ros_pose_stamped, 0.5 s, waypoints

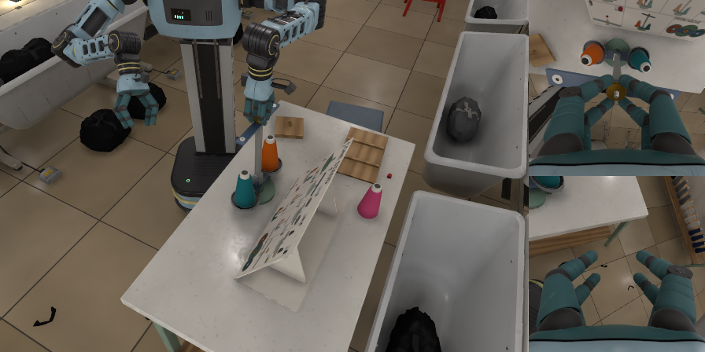R 543 -108 251, 63 17 -76, 63 -69 36, 50, tips 18 -33 131, 19 33 131, -19 33 131, -19 -33 131. L 580 240 314, 0 0 -100, 95 -32 0, 6, tips 19 10 130, 19 -12 131, -19 -11 130, -19 10 131. Base. Camera 1357 250 942, -67 1 -74, -2 100 3
right_pose: {position: {x: 0.5428, y: -0.1080, z: 0.2509}, orientation: {x: 0.852, y: 0.392, z: 0.342, w: 0.056}}
right_gripper: {position: 0.0496}
right_thumb: {thumb_x: 0.0185, thumb_y: -0.0326, thumb_z: 0.1313}
right_index: {index_x: 0.0186, index_y: 0.0332, index_z: 0.1309}
right_middle: {middle_x: -0.0186, middle_y: 0.0328, middle_z: 0.1312}
right_ring: {ring_x: -0.0186, ring_y: -0.0330, ring_z: 0.1312}
left_pose: {position: {x: 0.5803, y: 0.2398, z: 0.3142}, orientation: {x: 0.812, y: 0.584, z: -0.001, w: 0.001}}
left_gripper: {position: 0.0056}
left_thumb: {thumb_x: 0.0190, thumb_y: 0.0100, thumb_z: 0.1303}
left_index: {index_x: 0.0186, index_y: -0.0118, index_z: 0.1306}
left_middle: {middle_x: -0.0186, middle_y: -0.0111, middle_z: 0.1301}
left_ring: {ring_x: -0.0186, ring_y: 0.0099, ring_z: 0.1309}
base: {forward: 0.0000, left: 0.0000, turn_left: 0.000}

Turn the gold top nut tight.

right_pose: {position: {x: 0.5428, y: -0.1079, z: 0.2506}, orientation: {x: 0.852, y: 0.392, z: 0.342, w: 0.057}}
right_gripper: {position: 0.0500}
right_thumb: {thumb_x: 0.0185, thumb_y: -0.0328, thumb_z: 0.1314}
right_index: {index_x: 0.0186, index_y: 0.0333, index_z: 0.1308}
right_middle: {middle_x: -0.0186, middle_y: 0.0336, middle_z: 0.1313}
right_ring: {ring_x: -0.0186, ring_y: -0.0338, ring_z: 0.1313}
left_pose: {position: {x: 0.5800, y: 0.2401, z: 0.3151}, orientation: {x: 0.808, y: 0.589, z: -0.001, w: 0.001}}
left_gripper: {position: 0.0246}
left_thumb: {thumb_x: 0.0190, thumb_y: 0.0202, thumb_z: 0.1314}
left_index: {index_x: 0.0186, index_y: -0.0200, index_z: 0.1316}
left_middle: {middle_x: -0.0186, middle_y: -0.0204, middle_z: 0.1311}
left_ring: {ring_x: -0.0186, ring_y: 0.0204, ring_z: 0.1317}
base: {forward: -0.0001, left: 0.0002, turn_left: 0.000}
